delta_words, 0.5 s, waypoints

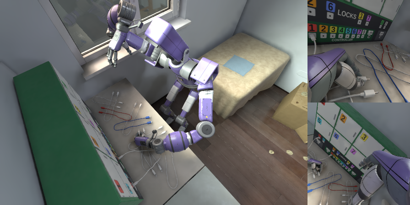R -204 517 616, 0 100 0, -66 0 -75, 96, tips 15 -12 123, 21 106 124, 4 106 125, -13 107 122. L -176 991 382, -20 64 74, 97 0 26, 0, tips 15 -37 124, 16 -58 126, 6 -44 67, -10 -40 59. Base. Camera 1006, -6 84 54, 100 7 0

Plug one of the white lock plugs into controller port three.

R right 0 L up 25 near 20 ccw 8 tipright 1t504467484i507533482m500500496r500499498 B500500500
